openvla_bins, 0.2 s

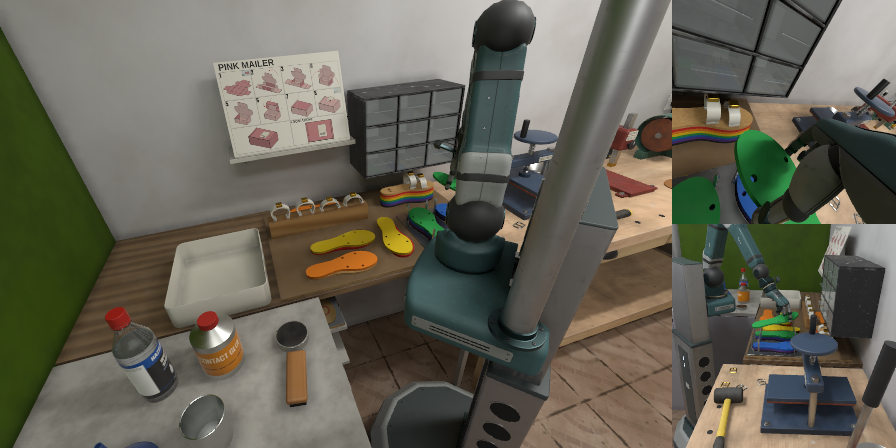R 407 -150 1114, -14 77 62, 57 -45 69, 51, tips 15 3 125, 15 92 126, 7 44 63. Base. Camera 1581, -6 -84 -54

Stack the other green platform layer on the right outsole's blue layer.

141 121 133 148 145 157 95 128 128 128 128 128 128 128 128 128 128 128 128
